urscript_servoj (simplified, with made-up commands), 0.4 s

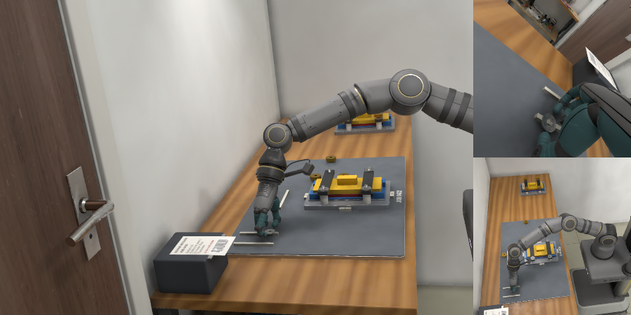R joints 11 59 39 58 1 53 -67, 602 189 774, 1 0 -100, 28 96 1, 21, tips 14 16 90, 14 62 92, 5 37 62. Torso joints 389. Base. Camera 285 1287 1338, 30 -90 -31, -95 -27 -14
servoj([0.1861, 1.0241, 0.6872, 1.0163, 0.0204, 0.9240, -1.1719])
rq_move(189)
set_thumb([0.014, 0.016, 0.090])
set_index([0.014, 0.062, 0.092])
set_middle([0.005, 0.037, 0.062])
set_torso([0.389])
set_base([0.000, 0.000, 0.0000])

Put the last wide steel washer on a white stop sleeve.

rq_move(215)
set_thumb([0.015, 0.021, 0.090])
set_index([0.014, 0.055, 0.092])
set_base([0.000, 0.000, -0.0001])
